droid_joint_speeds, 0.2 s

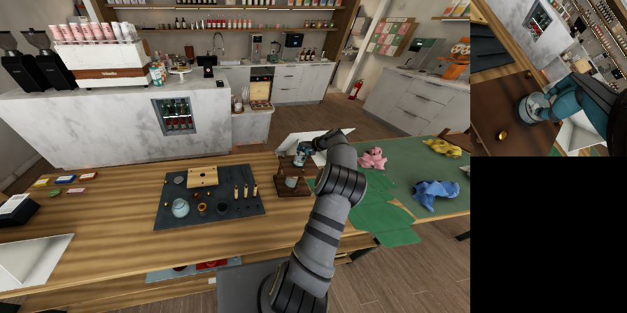R joints 40 44 4 63 35 51 -67, 575 -280 1039, 5 1 -100, 98 20 6, 15, tips 14 19 105, 12 57 107, 5 38 52. Torso joints 590. Base. Head -9 41. Camera 23 145 1571, 74 -11 -66, -15 -99 0

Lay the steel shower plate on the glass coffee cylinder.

[-0.01, -0.02, -0.01, -0.04, -0.02, 0.05, 0.06, 0.88, -0.006, 0.028, 0.000, 0.001, -0.008, -0.005, 0.000, -0.005, 0.015, 0.000, 0.000, 0.000, 0.00, 0.00, 0.00]
